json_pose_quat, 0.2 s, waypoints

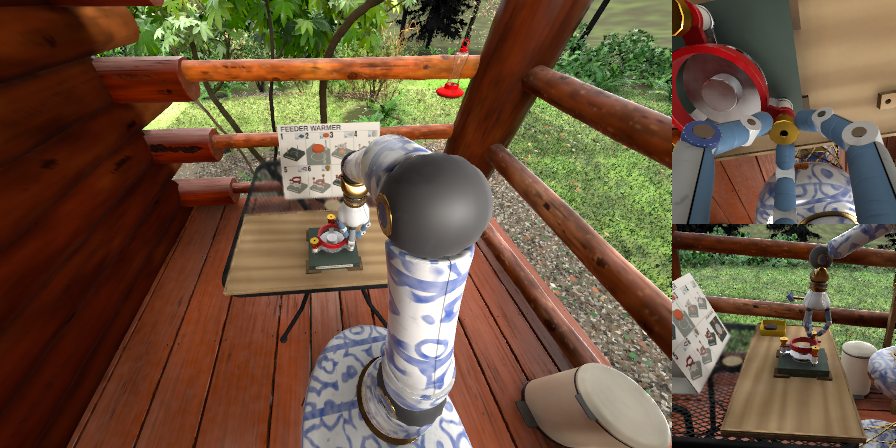R 450 8 844, 1 -1 -100, -72 -69 0, 23, tips 0 -20 146, 18 9 147, -16 11 146. Camera 19 137 1379, 67 -12 -73, -18 -98 0
{"arm": {"position": [0.450, 0.008, 0.844], "rotation": [0.001, 0.920, -0.392, 0.005], "gripper": 0.023, "thumb": [0.000, -0.020, 0.146], "index": [0.018, 0.009, 0.147], "middle": [-0.016, 0.011, 0.146]}}

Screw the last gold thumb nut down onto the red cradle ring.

{"arm": {"position": [0.450, 0.008, 0.846], "rotation": [0.004, 0.983, -0.183, 0.006], "gripper": 0.025, "thumb": [0.000, -0.021, 0.145], "index": [0.018, 0.010, 0.146], "middle": [-0.018, 0.011, 0.145]}}
